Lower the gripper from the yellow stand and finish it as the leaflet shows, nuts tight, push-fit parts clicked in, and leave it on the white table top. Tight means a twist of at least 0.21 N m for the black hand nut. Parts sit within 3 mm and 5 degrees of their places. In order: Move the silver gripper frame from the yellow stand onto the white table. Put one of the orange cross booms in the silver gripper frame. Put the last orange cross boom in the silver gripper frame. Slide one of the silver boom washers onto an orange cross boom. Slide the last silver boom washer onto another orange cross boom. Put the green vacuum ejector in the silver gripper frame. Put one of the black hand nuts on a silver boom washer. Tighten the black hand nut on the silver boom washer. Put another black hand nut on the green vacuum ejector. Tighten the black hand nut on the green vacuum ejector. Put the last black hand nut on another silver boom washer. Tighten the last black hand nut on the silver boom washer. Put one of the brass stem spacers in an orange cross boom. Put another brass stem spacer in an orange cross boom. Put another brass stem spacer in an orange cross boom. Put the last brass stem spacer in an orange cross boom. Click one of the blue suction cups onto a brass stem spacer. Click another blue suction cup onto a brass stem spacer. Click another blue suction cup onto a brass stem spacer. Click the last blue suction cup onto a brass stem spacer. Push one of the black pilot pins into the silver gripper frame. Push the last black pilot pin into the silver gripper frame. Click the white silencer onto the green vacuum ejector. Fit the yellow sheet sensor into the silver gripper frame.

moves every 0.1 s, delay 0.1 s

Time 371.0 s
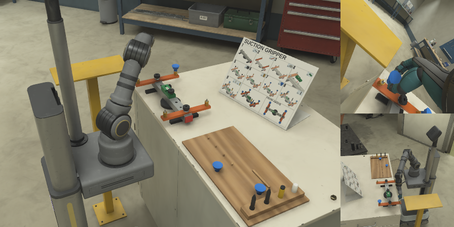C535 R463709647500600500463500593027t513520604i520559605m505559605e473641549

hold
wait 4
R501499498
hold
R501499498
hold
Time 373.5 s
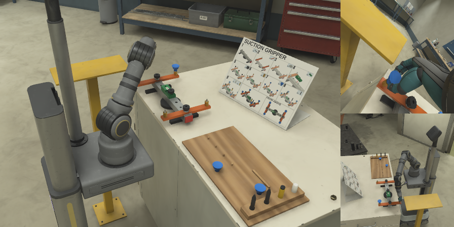C535 R463717647495600498463500593026t513520604i520559605m505559605e476644551

hold
R501500499
hold
hold
hold
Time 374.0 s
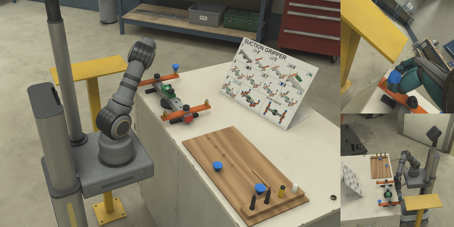C535 R463717647495600498463500593026t513520604i521559605m504559605e476644551

Rt500506499i500497499m500497499
Rt499500500i500499500m500499500
Rt500499500i500501500m500501500
Rt500499500i500502500m500502500
Rt500498500i500502500m500503500
Rt500497500i500503500m500503500
Rt500496500i499504500m500504500
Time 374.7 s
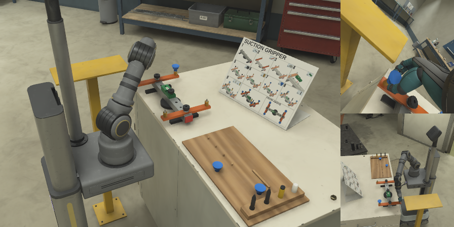C535 R463717647495600498463500593031t512518605i521562605m504562606e476644551

Ri499502500
Rm501501500
hold
R500496499501500499500
R500490499502500497500
R500486499502500496500
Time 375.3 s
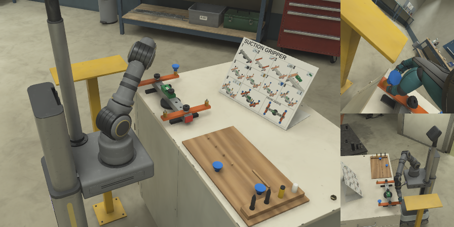C535 R463716647496600498463500593037t512514605i520564605m505564606e476644550

R500485500
R500487501501500498500
hold
hold
hold
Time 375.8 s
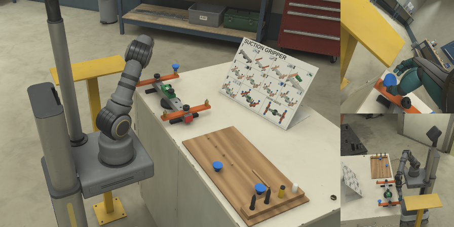C535 R462712648500600500463500593037t512514605i520564605m505564606e474642549

Rt500506500i500495500m500494500
hold
Rt500506500i500495500m500494500
Rt500505500i500495500m500494500
Rt500505500i500495500m500494500
